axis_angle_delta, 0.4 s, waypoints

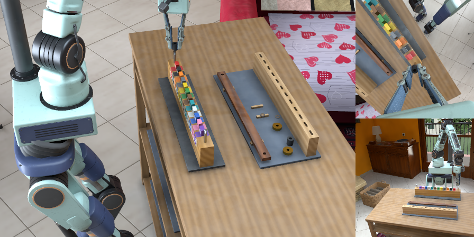R 400 240 168, 0 0 -100, -93 36 0, 17. Base. Camera 57 -1341 1169, 17 76 -63, 97 -23 -1

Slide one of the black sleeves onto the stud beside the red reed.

position: -0.2 0.2 -0.2; rotation: 0.94 0.22 0.24 0.2; gripper: 0.0
